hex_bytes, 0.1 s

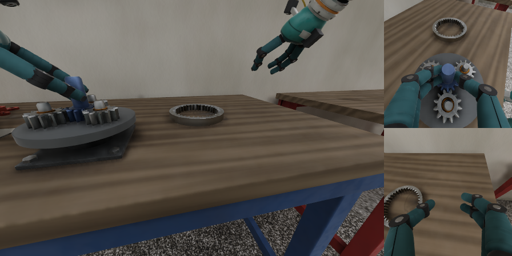R 220 -11 451, -26 68 69, 94 2 34, 49, tips 0 -34 146, 12 33 146, -12 31 146. L -212 37 254, 57 67 48, 62 3 -78, 17, tips 0 18 145, 12 -15 146, -12 -17 147. Base. Camera 141, 0 39 92, 100 0 0

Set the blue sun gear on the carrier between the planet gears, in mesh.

7BE74388A7BE743853ABB8008178008007E88008007E6804800800800800800800D6E8008138038007EC8038007ED803800800800
